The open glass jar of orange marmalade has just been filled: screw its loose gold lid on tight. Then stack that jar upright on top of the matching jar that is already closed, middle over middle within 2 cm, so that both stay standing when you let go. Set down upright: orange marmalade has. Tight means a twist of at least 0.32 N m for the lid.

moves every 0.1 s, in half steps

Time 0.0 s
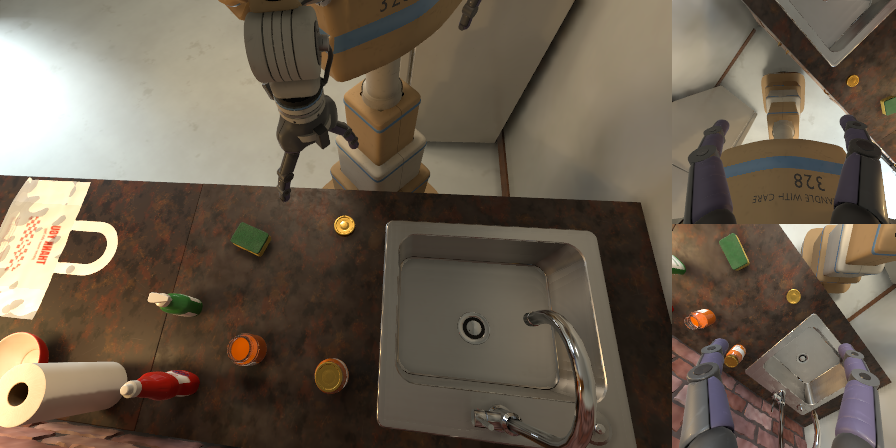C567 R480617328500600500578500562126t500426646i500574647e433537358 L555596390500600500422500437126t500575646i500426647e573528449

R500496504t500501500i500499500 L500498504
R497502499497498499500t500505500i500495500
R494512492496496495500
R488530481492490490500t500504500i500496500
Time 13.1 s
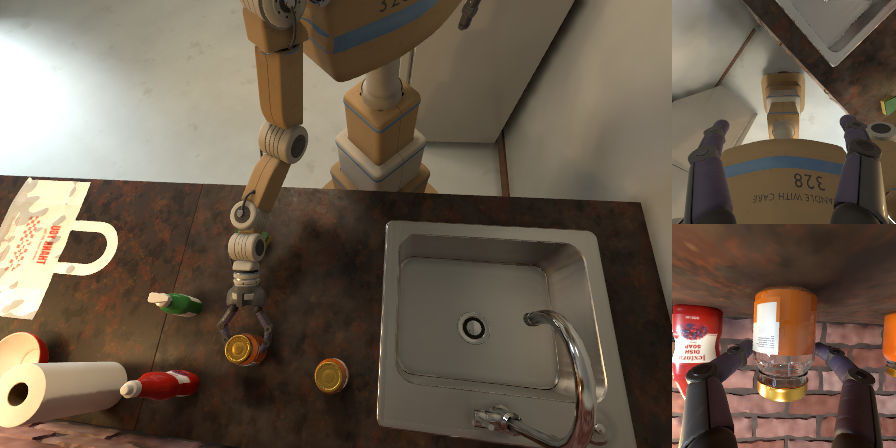C567 R424703261494538408600500493065t500458646i500541647e452657374 L555596390500600500422500437126t500575646i500426647e572528448

Rt500533491i500454484 Lt500495500i500505500
R502490504t500535490i500452482
R502482506 Lt500495500i500505500
R512470512500496500500 Lt500496500i500504500
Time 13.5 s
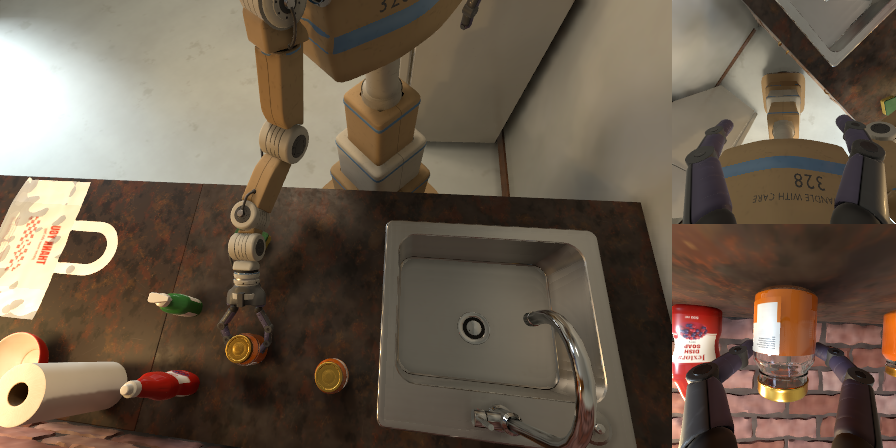C567 R424702261494538408600500493063t500460646i500540646e452658375 L555596390500600500422500437122t500569646i500431647e572528449

R523460523500492500500 Lt500497501i500506502
R540452538498488501500e519512535 Lt500488503i500520504
R555450549498482501500e521514545 Lt500498501i500506501
R567452557498478501500e516512550 Lt500491502i500516502
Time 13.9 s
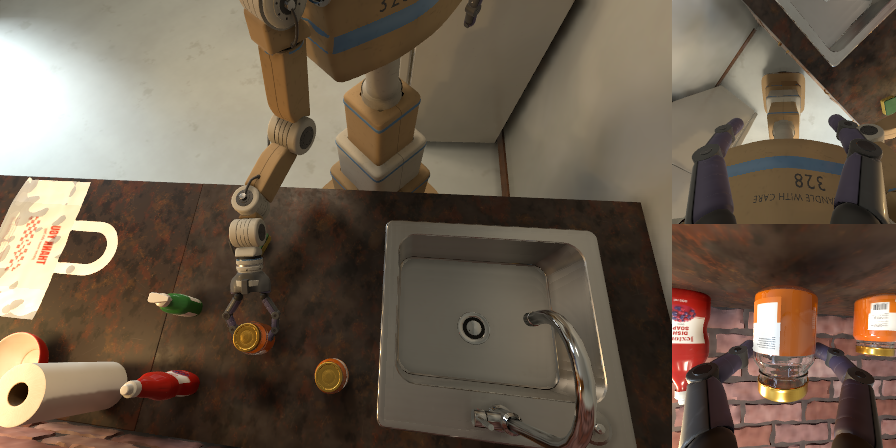C567 R432693268502538408600500502063t500460645i500540646e456660383 L555595390500600500422500437100t500561648i500445650e573528449

R573454561497474499500e510510550 Lt500506498i500489497
R575454562497474499500 Li500489497
R574456564500474500500 L500500504500498500500
R577454565500472500500 L503502503500490500500
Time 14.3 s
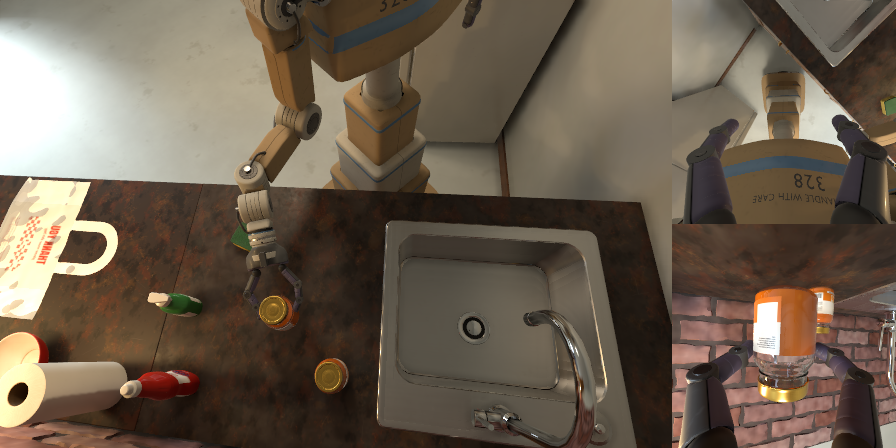C567 R448684282519539410598500520063t500460645i500540646e459662396 L555596390500600501422500437114t500566647i500436647e572528448

R575456562497472499500e500502537 L505508502498478501500
R577458561497474499500 L507516501498460501500
R580460562499474498500 L512524502500440500500
R584468561499472498500 L515532500500424500500
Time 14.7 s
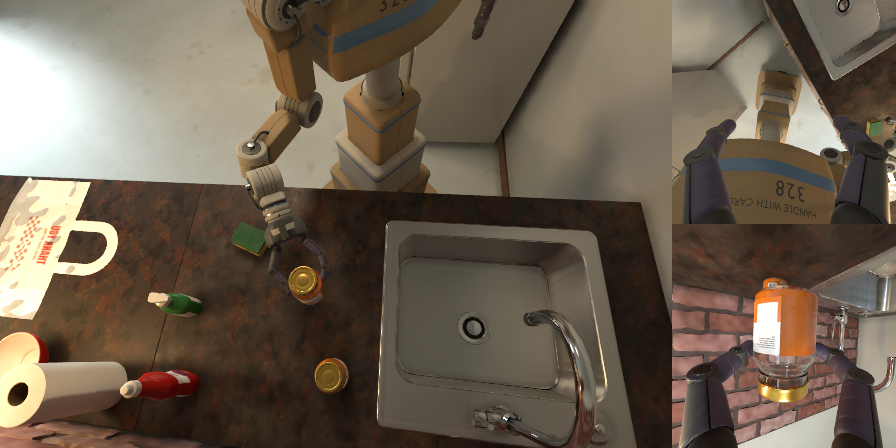C567 R463677293533538414593500536063t500460645i500540646e459662404 L556599389500600500439500421116t500567646i500434647e576530445

R587476557499470498500 L516536498499414498500e527522476
R588484555499472498500 L516538498499412498500e524520479
R591490553497472499500 L516538498500410500500e525520481
R594492554497470499500e500498520 L517538499500408500500e524518484
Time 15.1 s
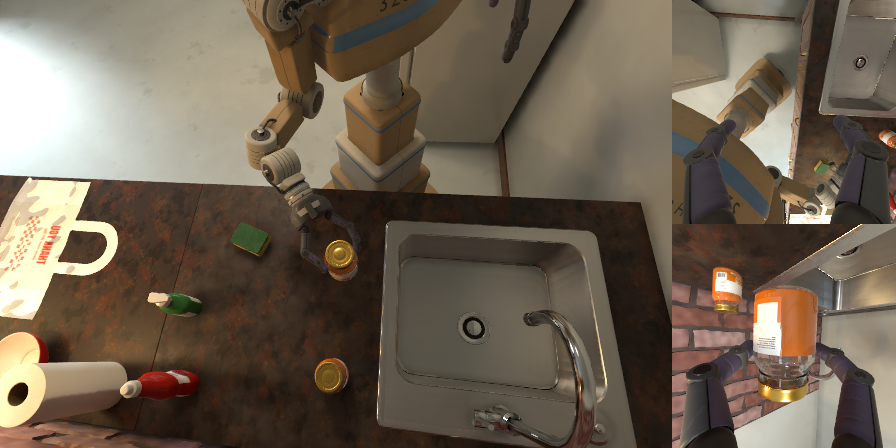C567 R485673307552538423583500556063t500460645i500540646e461662410 L560608388500600500508500400116t500567646i500434647e583535441

R591492551499472498500e494498516 L517536499500410500500e524520484
R591492553499472498500e493498514 L516536498500410500500e522522484
R593492552500472500500e493498509 L516536498500410500500e523524482
R589494552500472500500e497498503 L516536498499410498500e523524482
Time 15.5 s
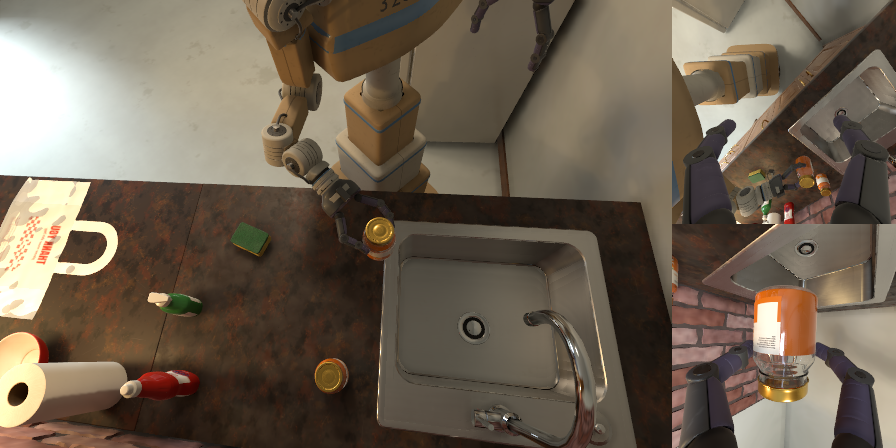C567 R506672318567538436569500572063t500460645i500540646e461661414 L564617386500600501569501428116t500567646i500434647e588539437

R588492555499472498500e492500501 L516538498497410499500e520524485
R584494561499472498500e497500503 L516538498498410501500e522526484
R580494567500472500500e506500504 L515536500500410500500e518524486
R579494571500472500500e497498503 L517536499500408500500e517526484
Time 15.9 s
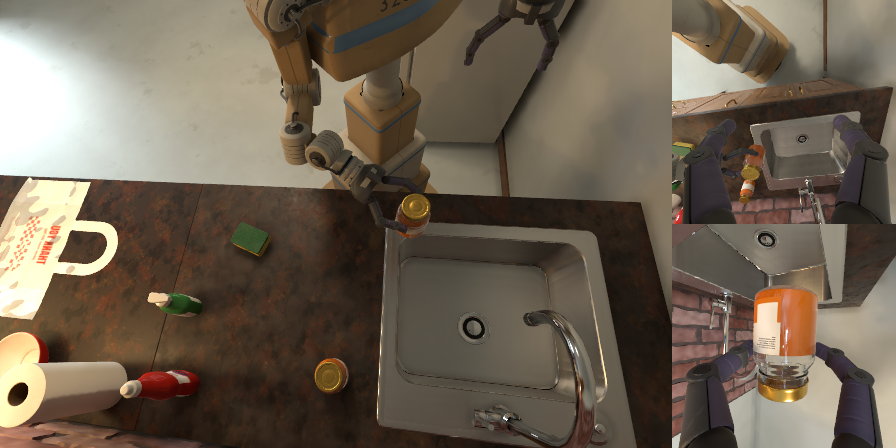C567 R525672331579538451553500585063t500460645i500540646e461661416 L568626385500600500599500488116t500567646i500434647e593544434

R576496574500472500500e497498503 L516536498500410500500e519530483
R572496574500472500500e496500502 L516536498500410500500e516526487
R573496578500472500500e497500499 L516538498498408501500e516528487
R571496577499472498500e505502496 L516536498497410499500e520534485
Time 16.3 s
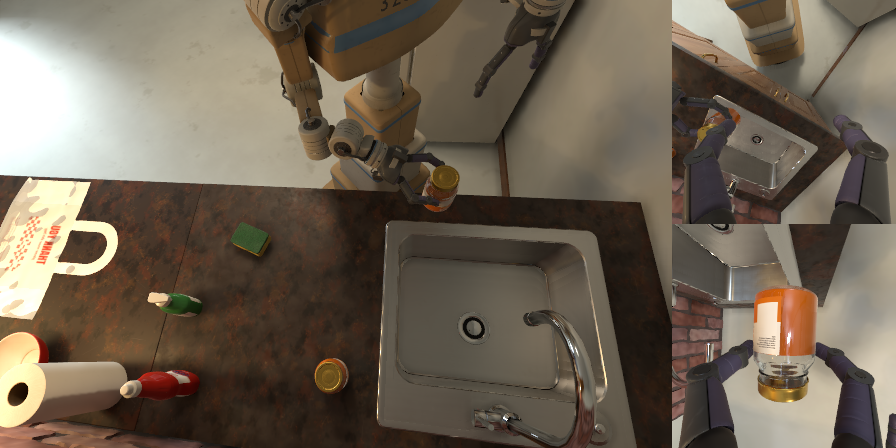C567 R542672347587538468535500594063t500460645i500540646e461660418 L571634384500600500585500553116t500567646i500434647e597550431

R573496578499472498500e504504488 L516538498500408500500e514530488
R573496576500472500500e511504485 L516538498500410500500e512528488
R573496576500472500500e524502486 L516536498500412500500e517532489
R575496575502472499500e521504478 L514532498498420501500
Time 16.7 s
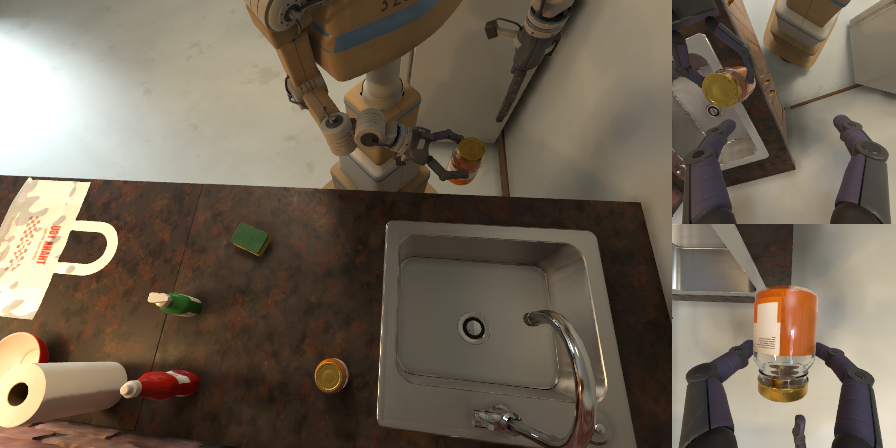C567 R558672363592538487514500599063t500460645i500540646e464661417 L575643382500600500532500595116t500567646i500434647e600557428

R573496576500472500500e524504475 L513528499497430499500
R565496568500476500500e525504477 L509518501499450498500e503510497
R554494558500480500500e518504471 L505510502500470500500e497500499
R537496541500484500500e513504473 L502502504500486500500
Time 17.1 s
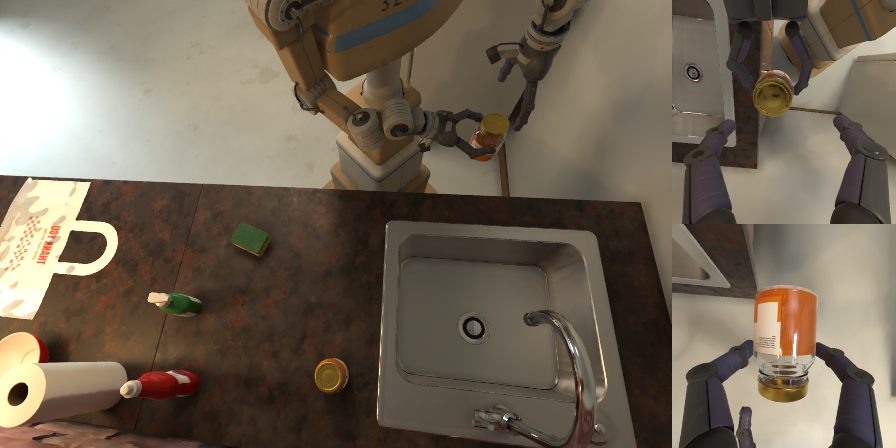C567 R573672378592538504496500600063t500460645i500540646e468661412 L577648382500600500493500600116t500567646i500434647e601560427

R522496526500490500500e513502484
R510496513 L499498503
hold
hold
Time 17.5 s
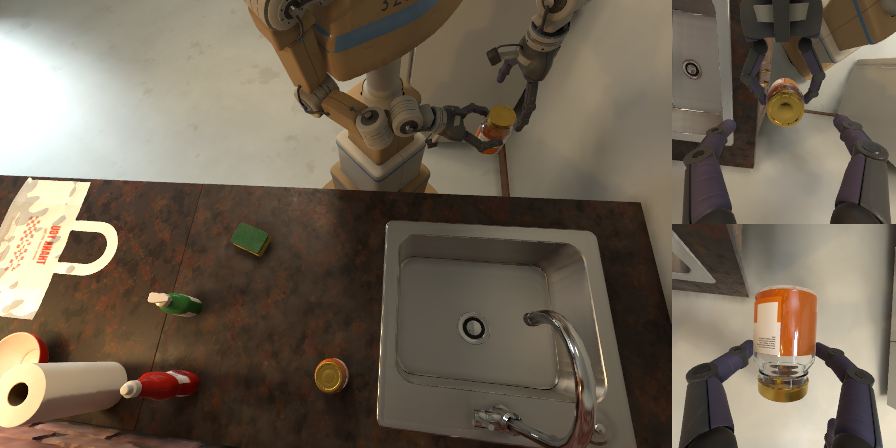C567 R576672382592538508492500600063t500460645i500540646e470661411 L577648382500600500491500600116t500567646i500434647e601561427

hold
hold
hold
R497496499 L498496505
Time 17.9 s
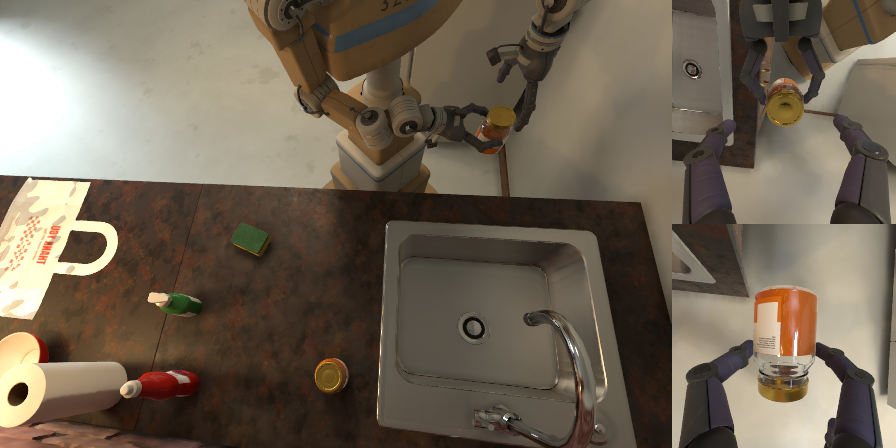C567 R576672382592538508492500600063t500460645i500540646e470661411 L577648382500600500492500600116t500567646i500434647e601561427

hold
R498496501499500498500
hold
hold
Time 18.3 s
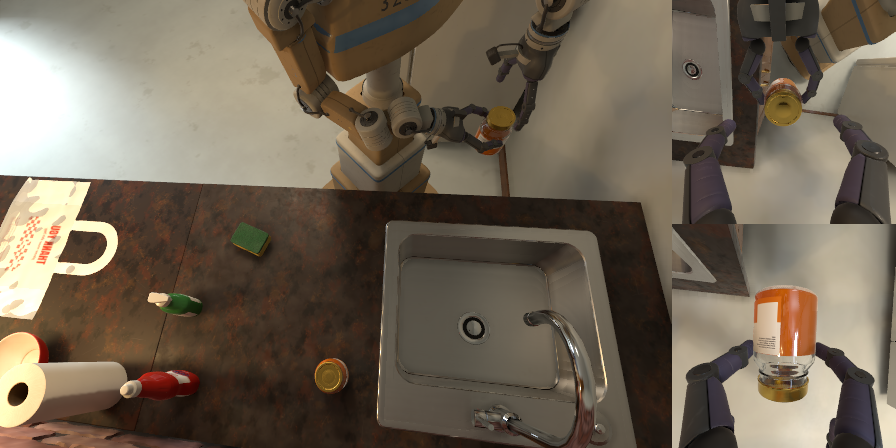C567 R576672381592537508492500600063t500460645i500540646e469662410 L577648382500600500492500600116t500567646i500434647e601560428

L499504503t500493500i500506500
L499514503t500487500i500512500
L499528503i500512500
L499538503t500493500i500512500
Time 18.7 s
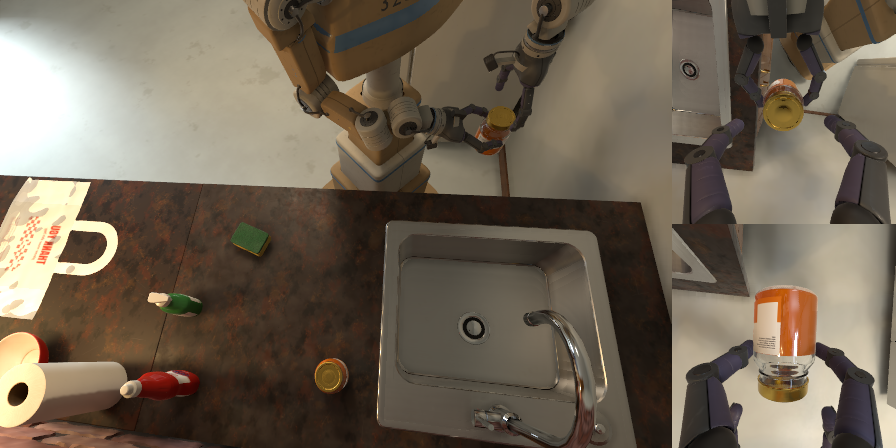C567 R576672381592537508492500600063t500460645i500540646e469662410 L577653382500600500492500600093t500555646i500445647e602563427

L499540503t500496500i500512500
L499536503t500496500i500512500
L499524503t500494500i500512500
L499512503t500492500i500512500
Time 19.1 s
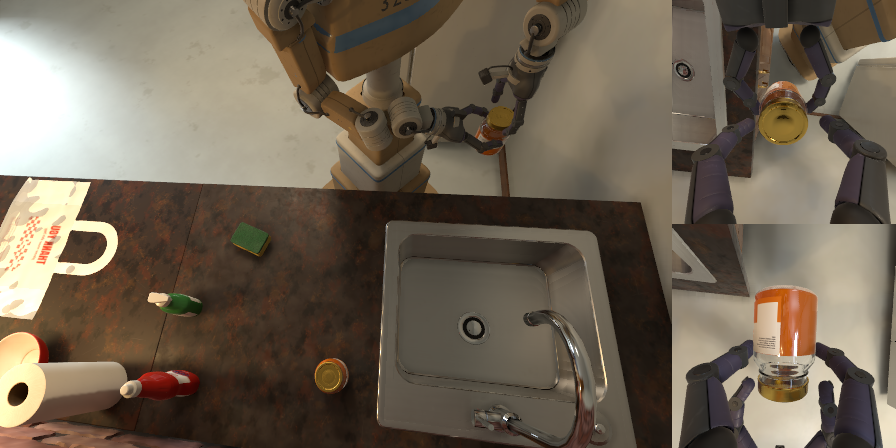C567 R576672381592537508492500600063t500460645i500540646e469662410 L577660382500600500492500600073t500549646i500459647e602568425

L499502503t500492500i500512500
Lt500492500i500506500
R499496503 L499498503t500492500i500499500
Lt500489500
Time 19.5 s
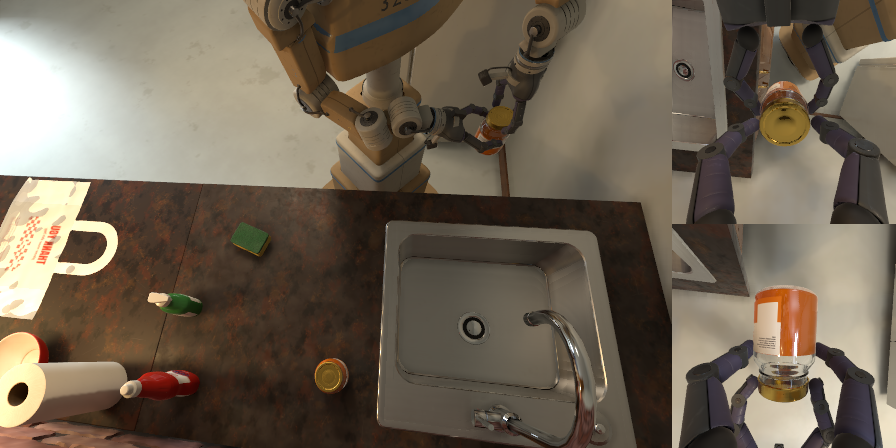C567 R576672381592537507492500600063t500460645i500540646e469662410 L577660382500600500492500600059t500539646i500463647e602569425

Lt500496500i500502500
Lt500494498i500517497
L499496503500504500500t500483495i500535490
L499498503500522500500t500470490i500547480
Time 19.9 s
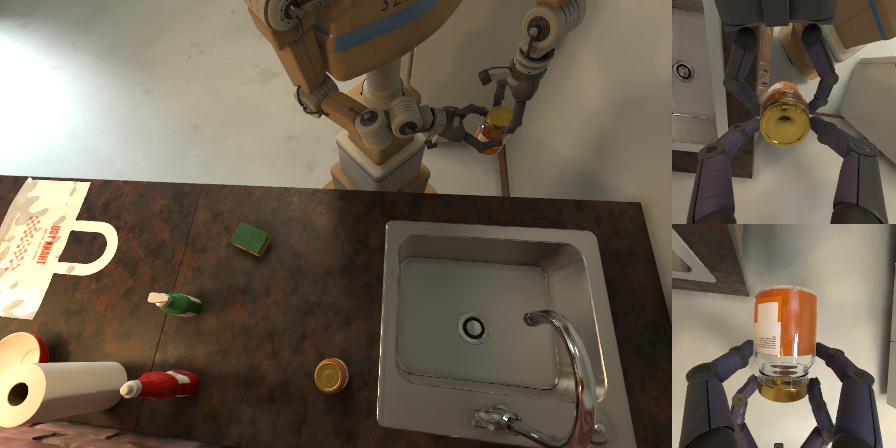C567 R576672381592537508492500600063t500461645i500540646e469662410 L577660382500600500495500600054t500537646i500466646e602569425

L500498504500548500500
L500496504500576500500t500467489i500547479e490482502
L500496504500592500500
L499496503500602500500
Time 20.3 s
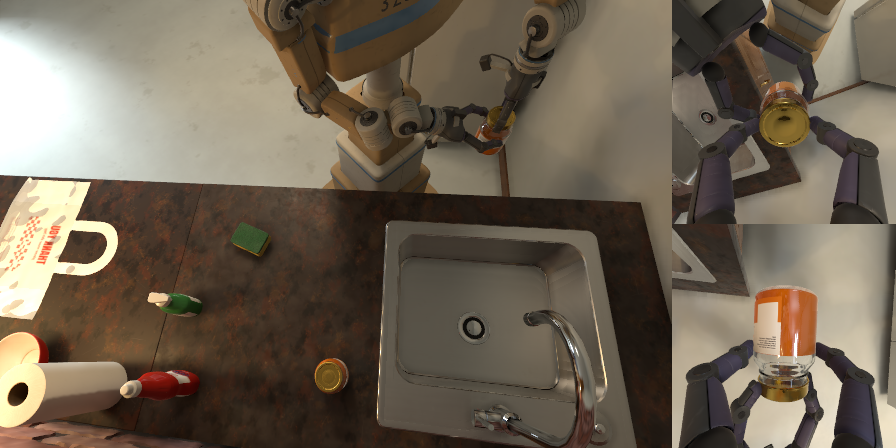C567 R576672381592537507492500600063t500460645i500540646e469662411 L577661382500600500552500585053t500536645i500466646e601565425

L499496503500602500500e484476502
L499496503500602500500
L500496504500600500500
L499496503499602498500e494494500
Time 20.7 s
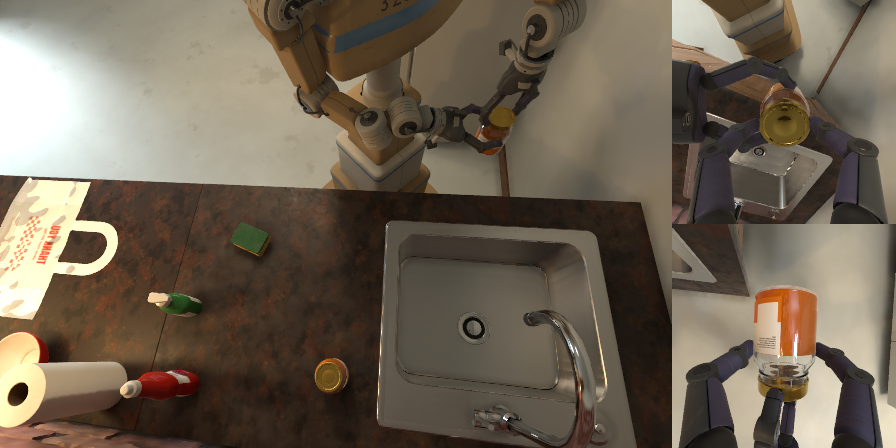C567 R576672381592537507492500600063t500460645i500540646e469662410 L577661382499600500594501534053t500536645i500466646e598561426

R499496503 L499494503499602498500e499502498
L501496502500604500500
L501496502500604500500e498498501
L499496503499604498500e500502500
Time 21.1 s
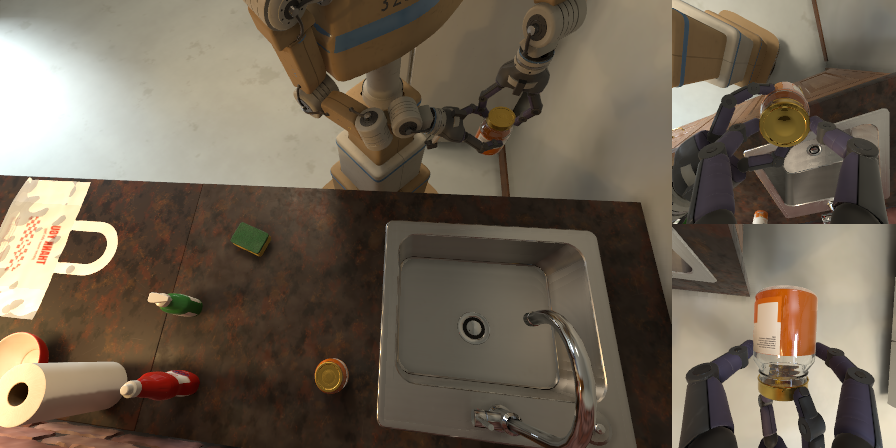C567 R576672381592537507492500600063t500460645i500540646e469662410 L577661382500600500586500449053t500536645i500466646e597561426

L499494503499604498500e502504499
L499494503500602500500
L499496503500602500500e500500500
R500496504 L499496503500604500500
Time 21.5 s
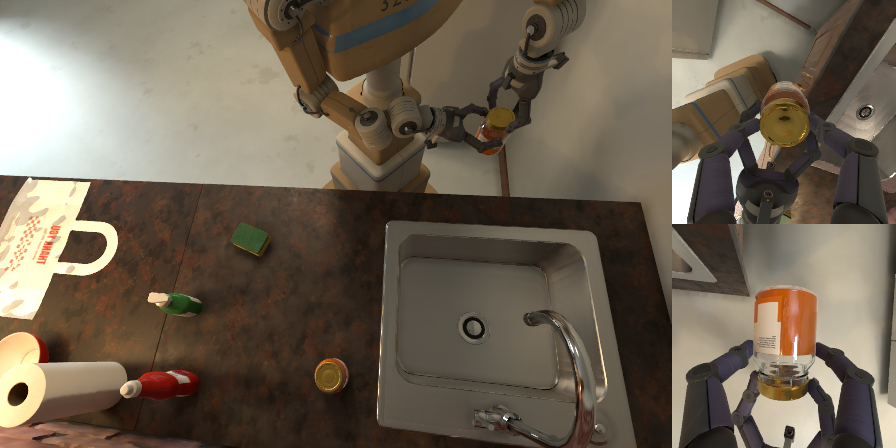C567 R576672381592537507492500600063t500460645i500540646e469662410 L577661382500600500526500403053t500536645i500466646e597561426

L499494503500602500500e500502500
L499494503500602500500
R499496503 L499496503498602501500e502502499
L499494503498604501500e506506498
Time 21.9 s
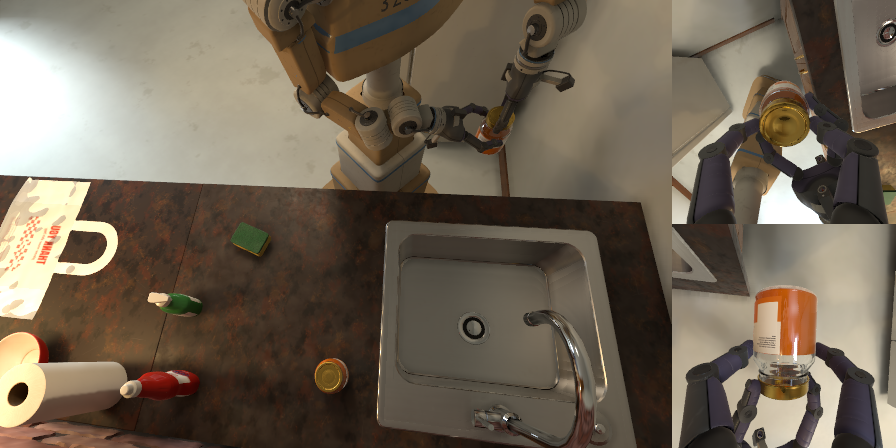C567 R575672381592537507492500600063t500460645i500540646e469662410 L577661382500600500451500413053t500536645i500466646e597560426

L499496503500602500500
L499496503499602498500e497500499
L497494503498600501500e504504500
L499496503498592501500
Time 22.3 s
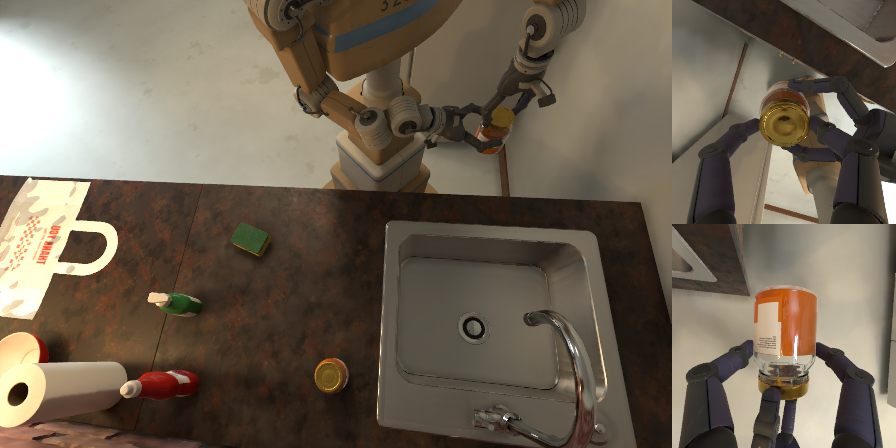C567 R575672381592537507492500600063t500461645i500540647e469662410 L577661382500600500405500470053t500536645i500466646e597561425

L499496503500578500500e500502500
L497494503500562500500
Ri500450480 L497496503500546500500e502502499
Rt500531492 L499496503500528500500
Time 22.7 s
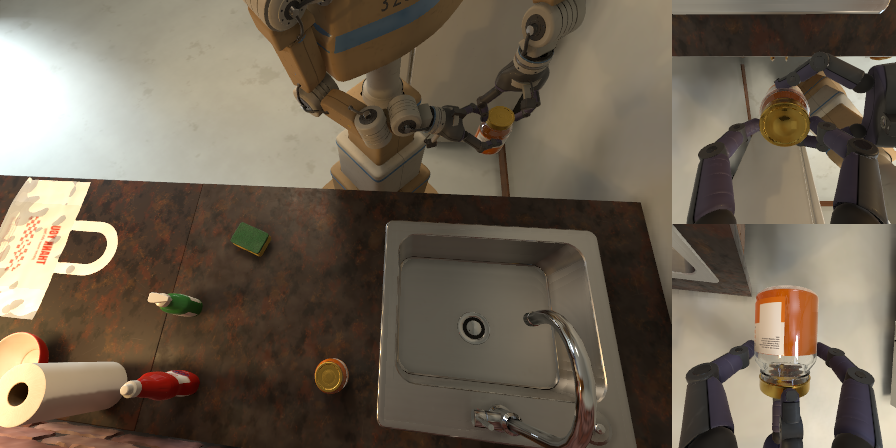C567 R575671381593537506494500600062t500462645i500541647e469661412 L577661382500600500400500509053t500536645i500466646e597561425

hold
R500498504500494500500
R500496504
hold
hold
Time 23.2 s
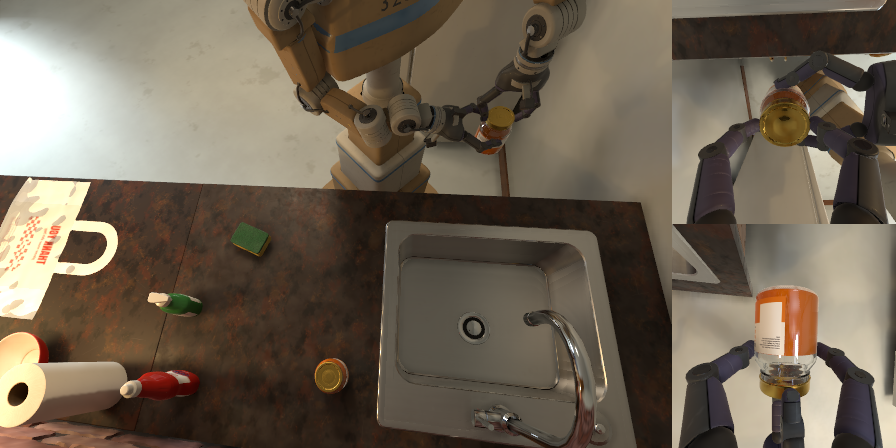C567 R575671381593538505495500600062t500462645i500541647e469661412 L577661382500600500400500510053t500536645i500466646e597561425

hold
L500496504500500500500t500483497i500526493
L499496503500494500500t500499500i500501500
L499494503500492500500t500502500i500498500
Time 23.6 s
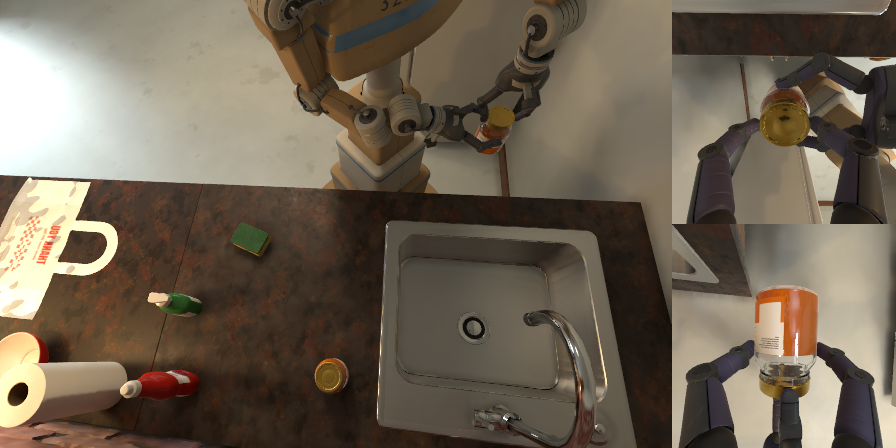C567 R575671381592538506494500600063t500462645i500541647e469661412 L577661382500600500400500504056t500537646i500465647e598561425

L499494503500492500500t500504500i500496500
L499488503t500510500i500490500
L499480503t500519500i500480500
R493496494500502500500 L498470505t500513500i500485500
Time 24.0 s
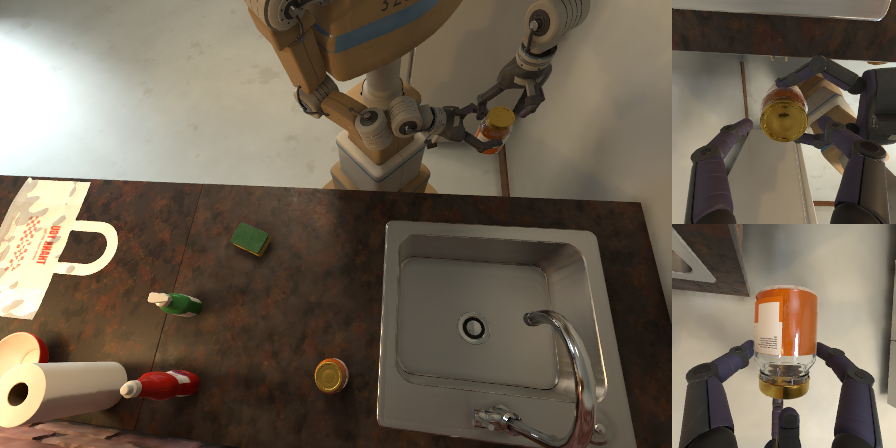C567 R575672381592538507492500600063t500461645i500541647e469662410 L577658382500600500400500502084t500552646i500451647e598560426

R485496480500506500500 L500460504t500506500i500492500
R473494461500514500500 L499452503
R464492444500522500500 L499454503
R455492428499526498500 L499466503
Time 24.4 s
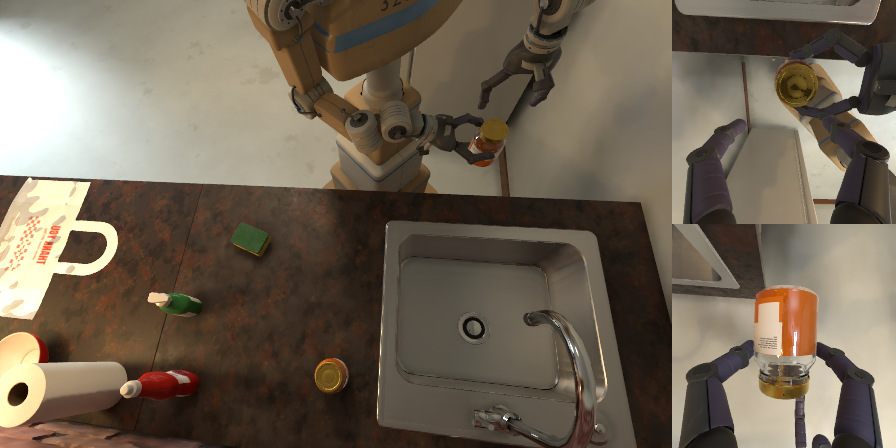C567 R569671370593538496504500600063t500461645i500541647e466662410 L577648382500600500400500502090t500554646i500447647e597554429

R448494418499530498500e482500503 L499476503
R447494414500530500500e489500505 L499488503
R446492412500532500500e491500499
R448492416500532500500
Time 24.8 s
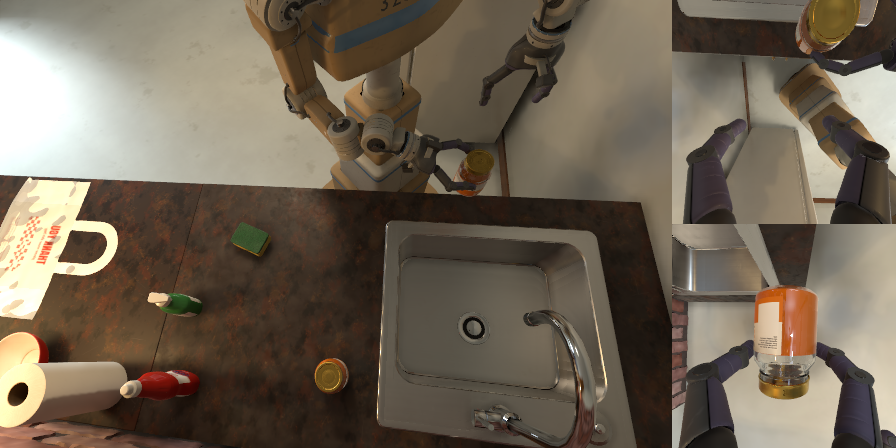C567 R557671350589538475527500596063t500461645i500541647e462662410 L577647382500600500400500502090t500554646i500447647e597553430

R447492414500532500500
R446492412498532501500
R447492414498532501500
R448492416500532500500e515502494
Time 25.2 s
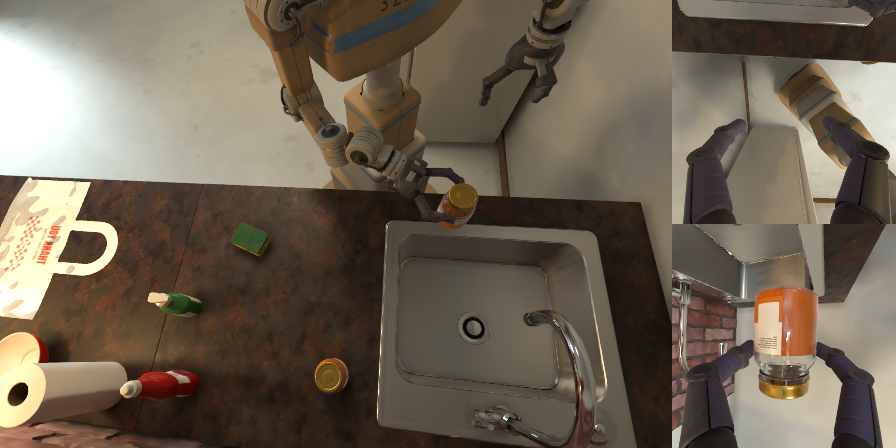C567 R545670330581538455549500587063t500461645i500541647e460662408 L577647381500600500400500502090t500554646i500447647e597553430

R448492416500532500500e518502492
R447492420498532501500
R441492421498534501500
R436494425499534498500
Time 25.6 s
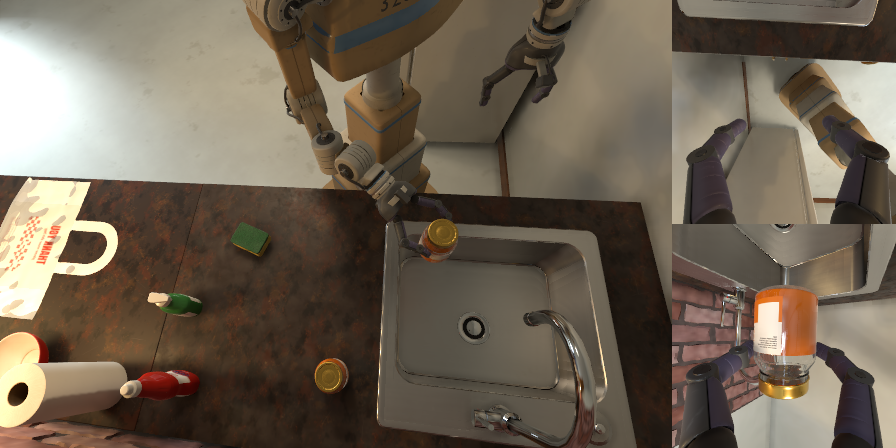C567 R533670311568538437569500573063t500461645i500541647e463662406 L577647381500600500400500502090t500554646i500447647e597553430

R431494429499534498500
R428494430498536501500e528500495
R429494432498538501500
R429496434500536500500
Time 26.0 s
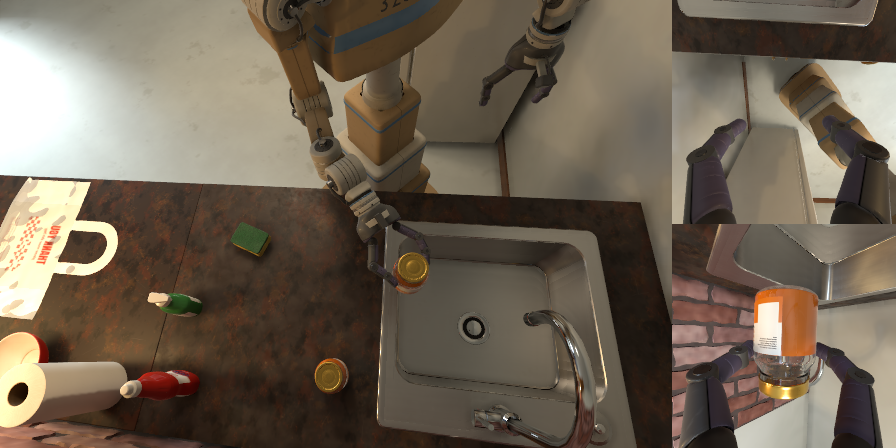C567 R516670294548537421585500552063t500461645i500541647e467662404 L577647382500600500400500502090t500554646i500447647e597553430

R427494433500536500500
R427496433500536500500
R426496431500536500500
R430494431498536501500e535494455
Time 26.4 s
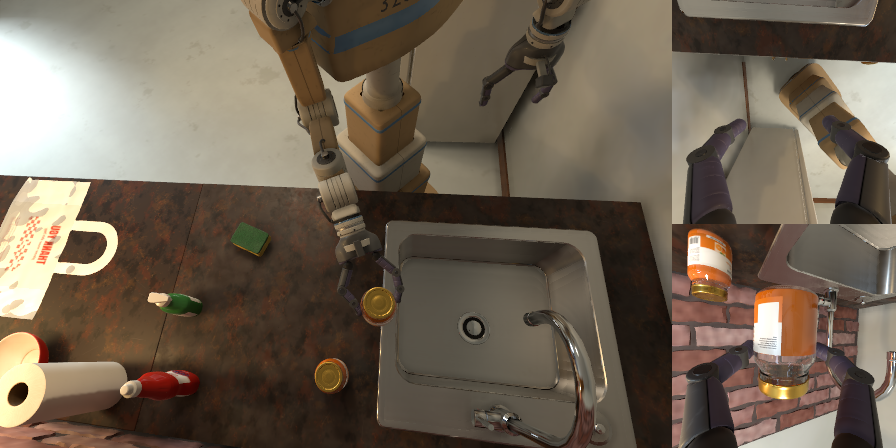C567 R499670278526537411596499528063t500461645i500541647e471662397 L577647381500600500400500502090t500554646i500447647e597553430

R428494430498538501500e537490448
R429494432501536502500e530488438
R430492431501534502500
R438494439500532500500
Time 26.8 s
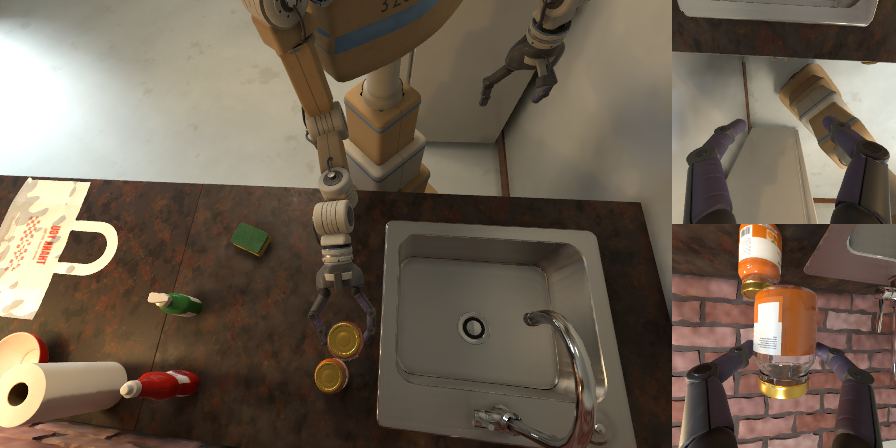C567 R483671262502538408600500502063t500461645i500540647e477660385 L577647381500600500400500502090t500554646i500447647e597553430

R446492449498528501500
R461492464498520501500
R476490480498512501500
R491492493500506500500
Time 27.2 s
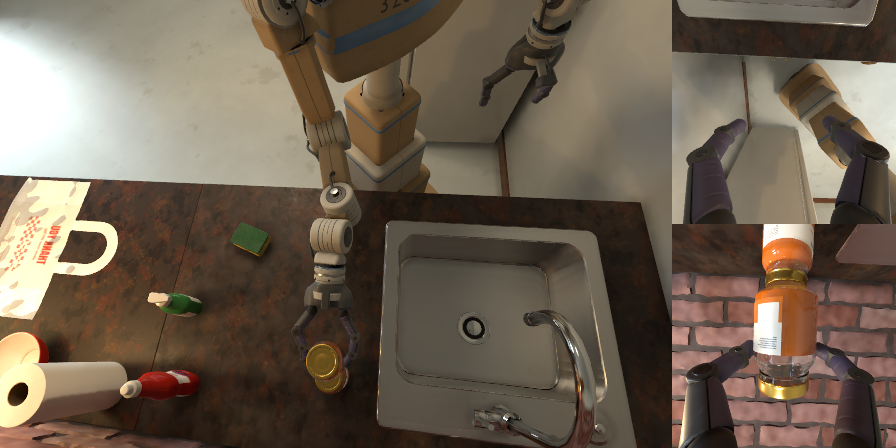C567 R475670255490538408599500489063t500461645i500540647e478657376 L577647381500600500400500502090t500554646i500447647e597553430

R498492501
hold
hold
hold
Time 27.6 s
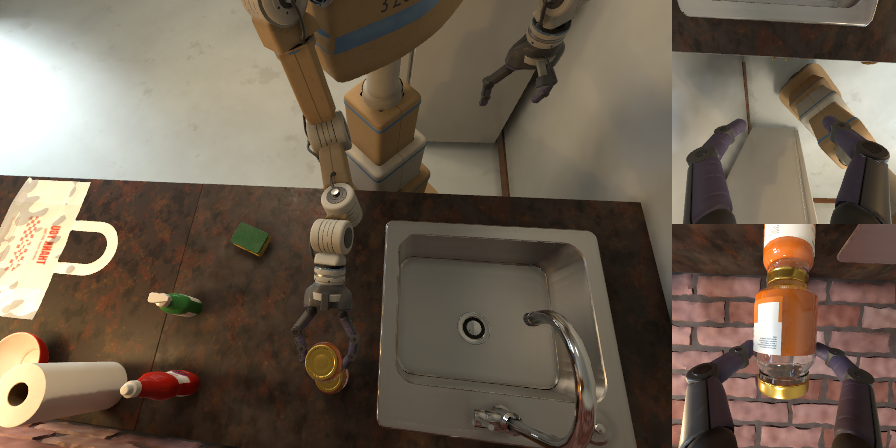C567 R475670254489538408599500488063t500461645i500540647e478657375 L577647381500600500400500502090t500554646i500447647e597553430

hold
R502492504 L500498506
hold
R502492506
hold
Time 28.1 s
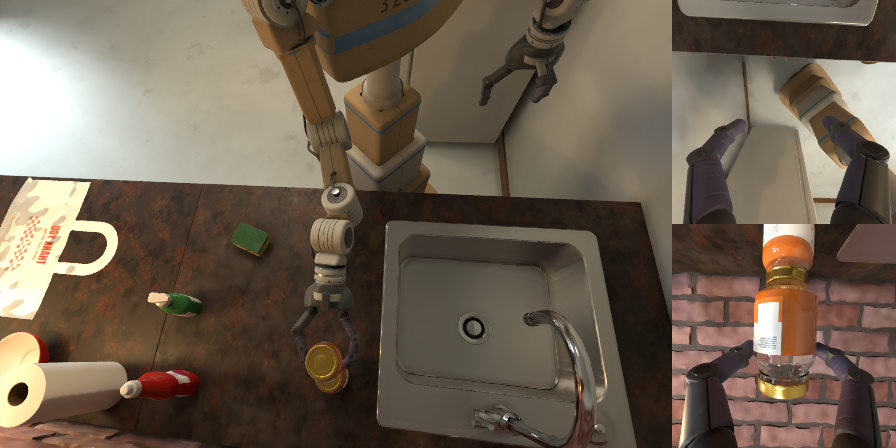C567 R475670254489538408599500488063t500461645i500540647e479657375 L577647382500600500400500502090t500554646i500447647e597553430

L502498504
hold
R500496500
R498498496
R497500488
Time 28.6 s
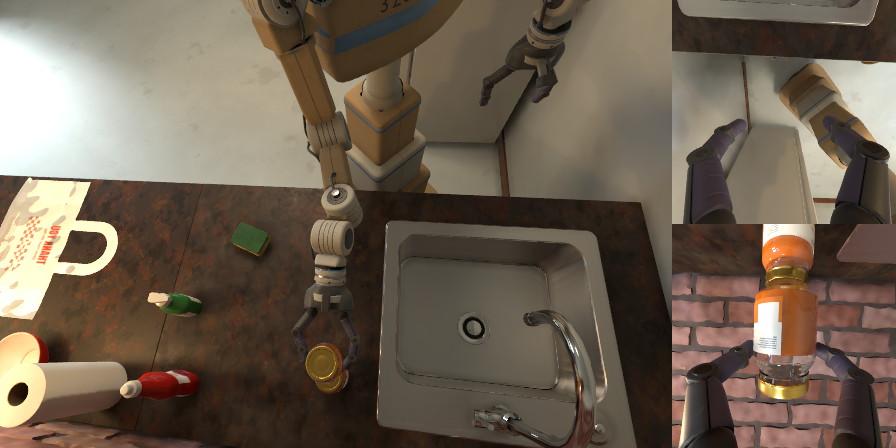C567 R475671254489538408599500488063t500461645i500540647e478657375 L577647382500600500400500502090t500554646i500447647e597553430

R499504481
R499508477
R498512479
R497510488
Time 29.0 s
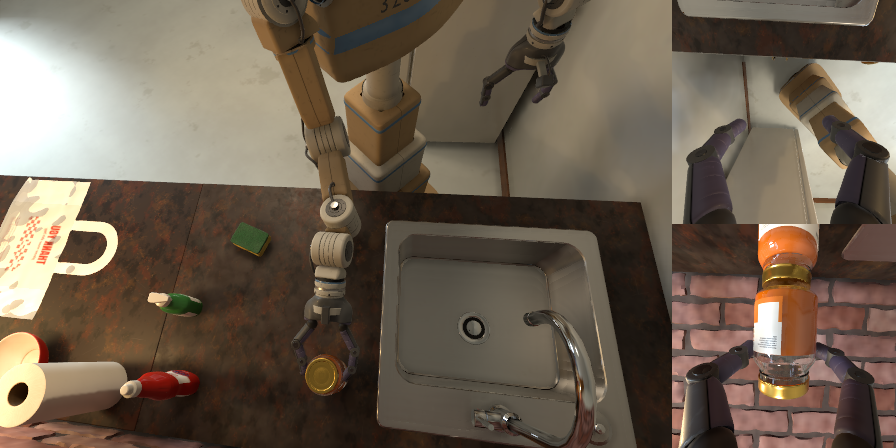C567 R475674248489538408599500488063t500461645i500540647e478655370 L577647381500600500400500502090t500554646i500447647e597553430

R498508496
R501504502
R502502504
hold
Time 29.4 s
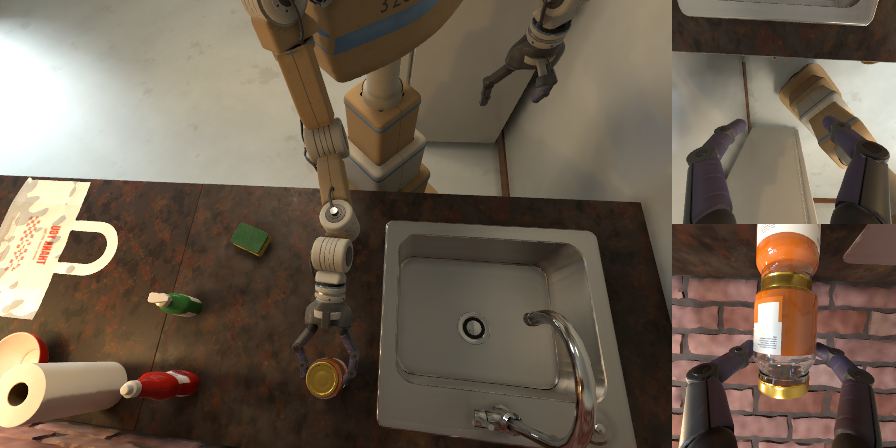C567 R475676247489538408599500488063t500461645i500540647e477654369 L577647382500600500400500502090t500554646i500447647e597553430

hold
R499498503t500525495i500461487
Rt500508499i500486498
R500498504t500499500i500501500
Rt500497500i500503500
R501496508t500495500i500504500
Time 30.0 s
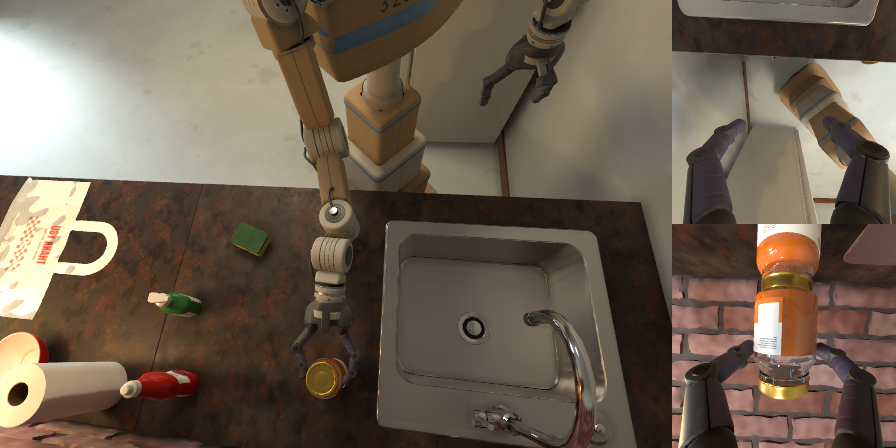C567 R475676247489538408599500488068t500459645i500543647e477654369 L577647382500600500400500502090t500554646i500447647e597553430

R502494514t500482500i500516500
R504486526t500480500i500519500
R504480542t500486500i500514499e514508529
R507474558i500505499
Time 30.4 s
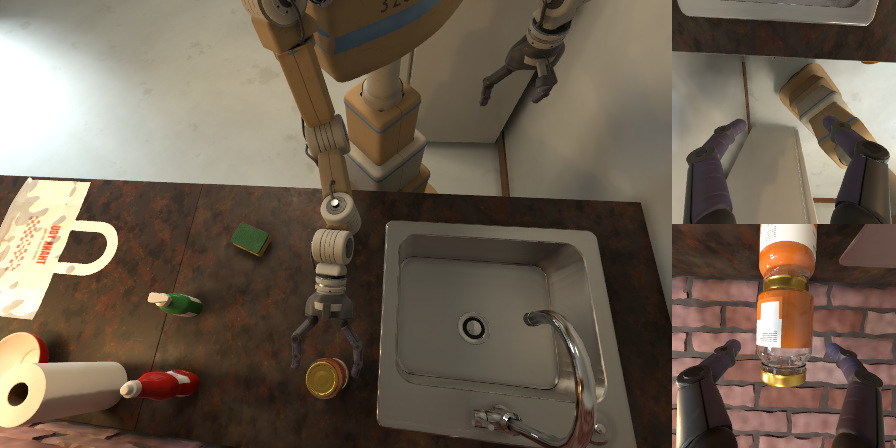C567 R475674252489538408599499488104t500439646i500560647e478656374 L577647382500600500400500502090t500554646i500447647e597553430

R508470570
R508468572
R507470564
R507478547
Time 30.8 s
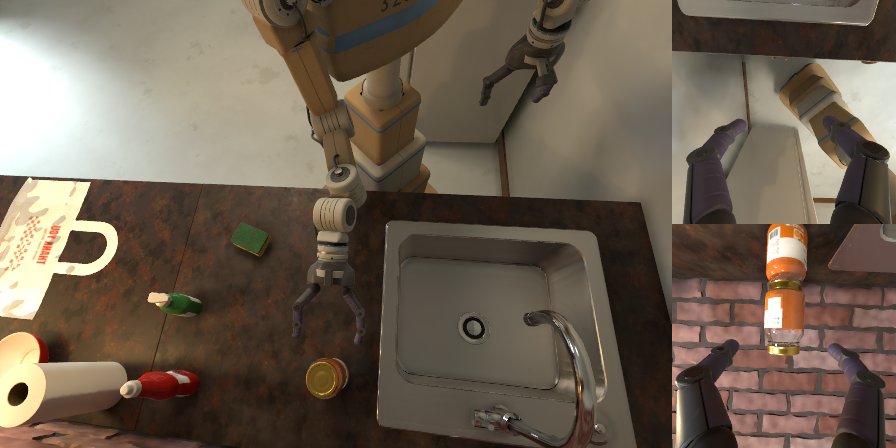C567 R477668267489538408599499488105t500439646i500560646e480659386 L577647382500600500400500502090t500554646i500447647e597553430

R503486529
R502492516
hold
hold
